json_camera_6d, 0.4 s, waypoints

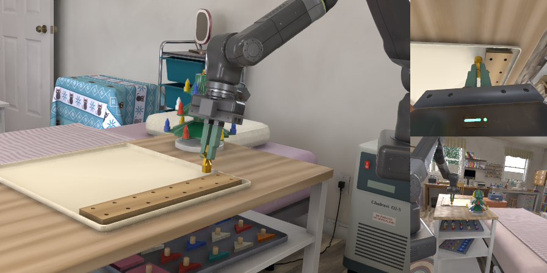R 6 36 1199, -20 98 2, 82 18 -54, 7. Base. Camera 1158, 6 -97 -22
{"arm": {"position": [0.006, 0.036, 1.199], "rotation": [0.530, 0.090, 0.843, 0.825, 0.175, -0.538], "gripper": 0.007}, "base": [0.000, 0.000, 0.000]}

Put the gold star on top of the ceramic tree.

{"arm": {"position": [0.007, -0.091, 1.265], "rotation": [0.481, 0.088, 0.873, 0.857, 0.164, -0.489], "gripper": 0.006}, "base": [0.000, 0.000, 0.000]}
